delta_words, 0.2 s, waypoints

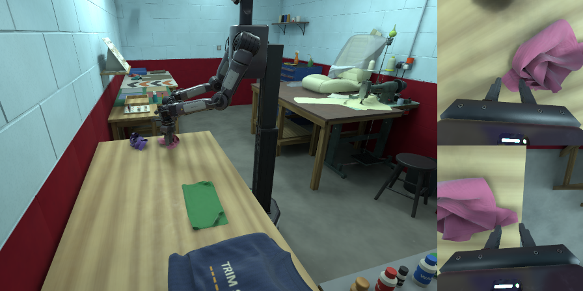R -333 625 1582, 0 100 0, -37 0 93, 38. L -311 625 1389, 0 100 0, 27 0 96, 38. Base. Camera 1463, 0 42 91, 100 0 0

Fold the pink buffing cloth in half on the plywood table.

R left 3 down 1 near 5 ccw 2 L right 2 down 1 away 4 ccw 2 B500500500
